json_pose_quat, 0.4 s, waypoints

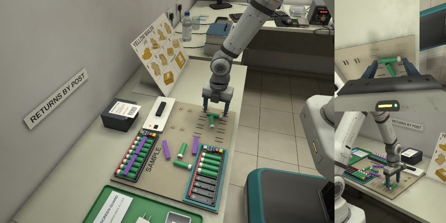R 504 -35 799, 0 0 -100, -98 20 0, 73. Base. Camera 515 664 1408, 20 -72 -66, -97 -23 -5
{"arm": {"position": [0.504, -0.035, 0.799], "rotation": [0.001, 0.632, -0.775, 0.001], "gripper": 0.073}, "base": [0.000, 0.000, 0.000]}

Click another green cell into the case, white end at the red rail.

{"arm": {"position": [0.504, -0.035, 0.789], "rotation": [0.000, 0.632, -0.775, 0.001]}}
